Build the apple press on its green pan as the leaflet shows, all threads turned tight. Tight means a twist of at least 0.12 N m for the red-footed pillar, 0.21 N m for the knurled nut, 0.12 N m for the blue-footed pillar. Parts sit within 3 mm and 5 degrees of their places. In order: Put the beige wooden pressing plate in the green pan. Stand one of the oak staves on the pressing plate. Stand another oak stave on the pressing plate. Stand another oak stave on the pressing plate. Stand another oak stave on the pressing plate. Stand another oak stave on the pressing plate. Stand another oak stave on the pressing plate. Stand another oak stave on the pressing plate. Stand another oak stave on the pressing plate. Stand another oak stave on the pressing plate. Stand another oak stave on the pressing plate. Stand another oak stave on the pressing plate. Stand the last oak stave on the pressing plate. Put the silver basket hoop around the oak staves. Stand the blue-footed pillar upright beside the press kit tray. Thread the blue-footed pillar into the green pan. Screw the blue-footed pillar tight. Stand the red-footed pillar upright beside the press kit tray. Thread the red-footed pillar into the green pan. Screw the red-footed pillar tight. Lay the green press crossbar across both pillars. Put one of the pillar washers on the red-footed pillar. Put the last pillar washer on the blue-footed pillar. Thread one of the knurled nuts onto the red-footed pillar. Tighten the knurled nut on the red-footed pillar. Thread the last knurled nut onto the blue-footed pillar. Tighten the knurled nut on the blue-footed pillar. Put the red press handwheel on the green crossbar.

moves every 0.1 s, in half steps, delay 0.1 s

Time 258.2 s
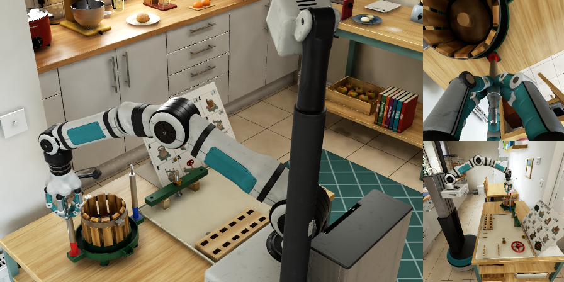C531 R395755576500600500430500429016t500485646i514495647m510513646r491513646l485495646e482656536

R502496500500608500500
R502496500500606500500
R502496502500606500500
R502496502500608502500
R502496502500608502500
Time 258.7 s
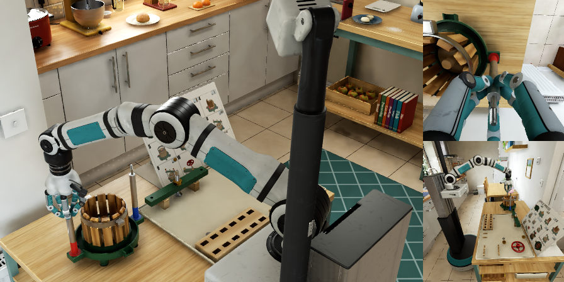C531 R395755576500600500402500520016t500485646i514495647m510513646r491513646l485495646e482656536

R504496502500606500500l512505494
R504496502500606500500
R502496502500608502500
R504496502500608502500
R504496502500608500500
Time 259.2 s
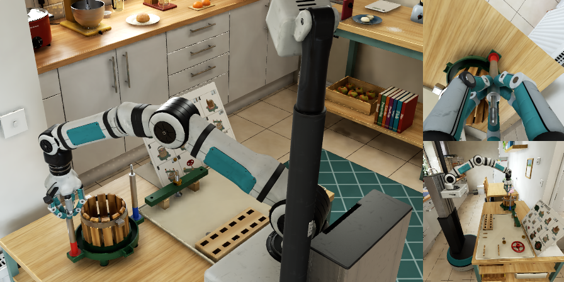C531 R395755576500600500464500593016t500485646i514495647m510512646r491513646l485495647e482656536

R504496502500606500500
R504496502500606500500
R504496502500608500500
R504496502502608500500
R504496500502608500500
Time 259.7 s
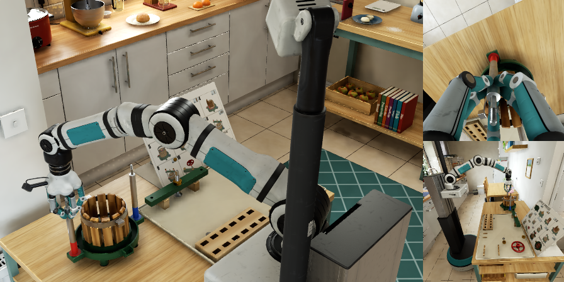C531 R395755576500600500559500580016t500485646i514495647m510513646r491513646l485495647e482656536

R504496500500606502500
R504496500500606502500
R504496500500608500500
R504496500500584500500t500508496m492492494r505489494l513504493
R504496500500540500500
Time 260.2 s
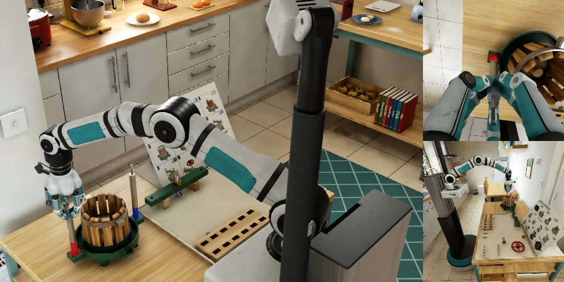C531 R395755576500600500600500493016t500485646i514495647m510513646r491513646l485495647e482656536

hold
hold
Rt500506497i491504495m495494496r505492495l510503495
R504496500502496500500t500502499i497501498m498498498r502497498l503501498
R504496500500488500500t500499500i501500500m500501500r500501500l499500500
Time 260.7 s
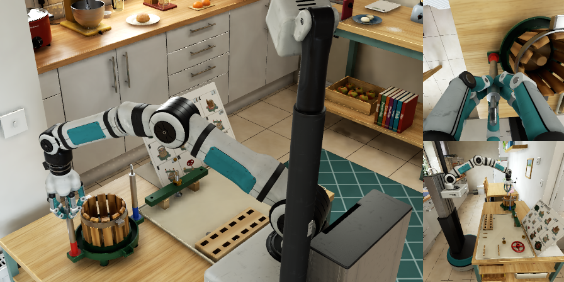C531 R395755576500600500597500476016t500485646i514495647m509513646r490513646l485495647e482656536

R504498500500476500500
R504498500500444500500t500499500m501500500r500501500
R504498500500414500500i501499500m501500500r500501500l499500500
R504498500500400500500t500497500i503498500m502502500r498502500l497499500
R504498500500398500500t500496499r498502499l497499499
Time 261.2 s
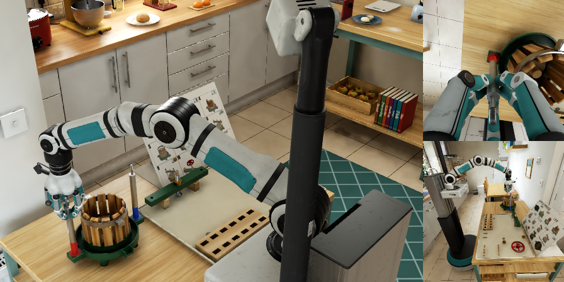C531 R395755577500600500599500516020t500483647i516495647m510514646r489515647l483494648e482656536

R504498498500396500500t500498500
R504498498500396500500t500499500i502500500r500501500l498500500
R502496500500398500500l499500500
R502496500500398502500t500499500
R504498500500396502500i501500500m501501500
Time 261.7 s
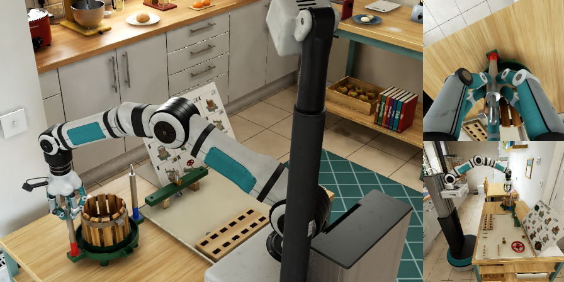C531 R395755577500600500543500590025t500480647i519494647m512516646r488517646l480493647e482656536

R504498500500396500500
R504498500500398500500
R504498498500398500500
R504496500500398500500
R502496500500396500500
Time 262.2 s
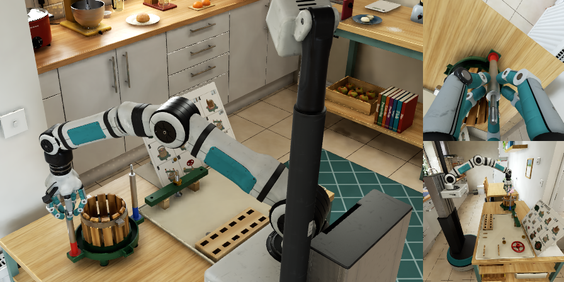C531 R395755577500600500451500587026t500479647i520494647m512517646r488517646l480493647e482656536

R502498500500396500500
R504498500500398500500
R504498498500398500500
R504498500500396500500
R504498500500396500500
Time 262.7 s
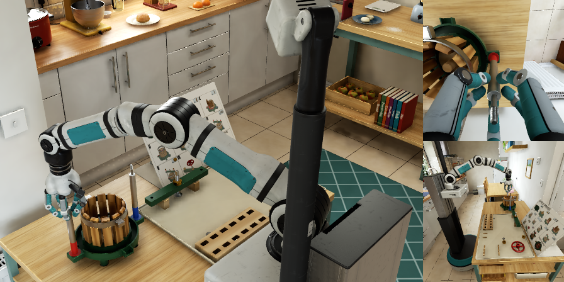C531 R395755577500600500400500509026t500479647i520494647m512517646r488517646l480493647e482656536

R504498500500398500500
R504496498500398500500
R504496498500396502500
R504498500500404502500
R502498500502440500500
